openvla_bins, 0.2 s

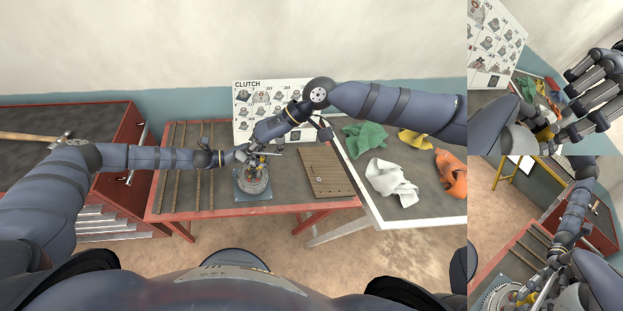R 95 -6 528, 0 58 82, -99 10 -7, 47, tips 13 4 123, 15 89 124, 6 44 74, -10 41 66, -22 39 60. L 100 22 559, 83 45 -32, -55 68 -48, 5, tips 15 -38 125, 21 -57 125, 4 -57 125, -9 -31 82, -21 -39 60. Base. Camera 1471, 0 -58 -82

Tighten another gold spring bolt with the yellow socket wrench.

129 128 128 128 151 161 124 129 128 128 128 128 128 128 128 128 128 128 128 128 128 128 128 128 128 128 128 128 10 128 128 128 128 128 128 128 128 128 128 128 128 128 128 128 128 128 128
